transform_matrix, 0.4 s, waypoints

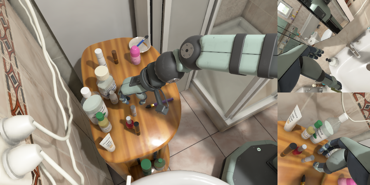R 495 -568 107, -1 0 -100, 68 -74 -1, 30, tips 13 18 104, 19 60 105, 5 61 105, -9 34 56. L 562 -21 333, 0 0 -100, -100 0 0, 81, tips 13 10 103, 18 -89 104, 3 -89 105, -11 -90 102. Camera 615 -310 640, -24 -44 -86, -82 57 -6
right matrix: 0.736 0.677 -0.008 0.495 0.677 -0.736 0.002 -0.568 -0.004 -0.007 -1.000 0.107; gripper: 0.030; thumb: 0.013 0.018 0.104; index: 0.019 0.060 0.105; middle: 0.005 0.061 0.105; ring: -0.009 0.034 0.056
left matrix: 0.000 -1.000 -0.002 0.562 -1.000 0.000 0.002 -0.021 -0.002 0.002 -1.000 0.333; gripper: 0.081; thumb: 0.013 0.010 0.103; index: 0.018 -0.089 0.104; middle: 0.003 -0.089 0.105; ring: -0.011 -0.090 0.102

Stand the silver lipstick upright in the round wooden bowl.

right matrix: 0.736 0.677 -0.008 0.501 0.677 -0.736 0.002 -0.571 -0.004 -0.007 -1.000 0.066; gripper: 0.031; thumb: 0.013 0.018 0.105; middle: 0.005 0.060 0.105; ring: -0.008 0.034 0.056
left matrix: 0.000 -1.000 -0.001 0.562 -1.000 0.000 0.001 -0.022 -0.001 0.001 -1.000 0.333
